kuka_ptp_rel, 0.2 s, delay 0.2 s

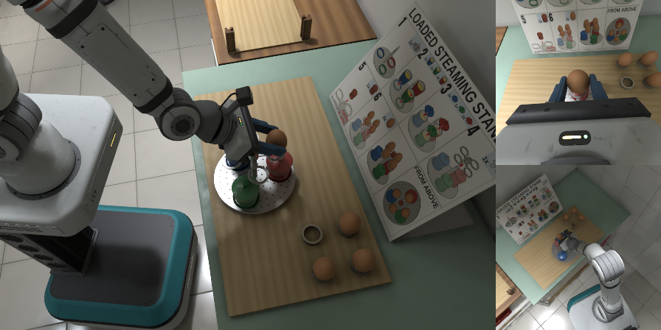R joints 1 17 137 145 27 19, 573 49 156, 74 25 -63, 32 -95 0, 42. Torso joints 488. Camera 581 -386 770, -8 52 -85, 100 9 -4

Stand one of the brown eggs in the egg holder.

PTP_REL {A1 -0.06, A2 -0.03, A3 0.01, A4 0.06, A5 -0.03, A6 -0.01}
GRIP(40.4)
